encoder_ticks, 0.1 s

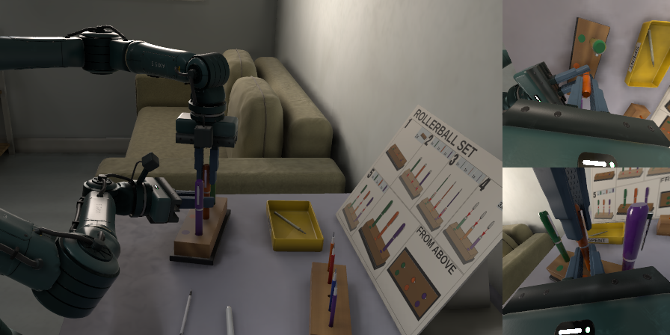R joints 54 5 -93 90 -27 -76 -87, 527 98 85, 96 18 -19, 19 -98 1, 13. L joints 87 23 -86 79 -94 92 -56, 528 98 136, 0 0 -100, 93 -37 0, 15. Torso joints 326. Base. Camera 353 -808 548, 26 88 -39, 96 -26 5
2659,2106,985,3074,1746,1178,1052,13,3033,2315,1069,2951,982,3097,1413,15,326,0,0,2048

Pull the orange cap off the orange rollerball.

2658,2106,983,3071,1750,1178,1050,0,3072,2312,1067,2946,1015,3116,1413,0,325,0,0,2048
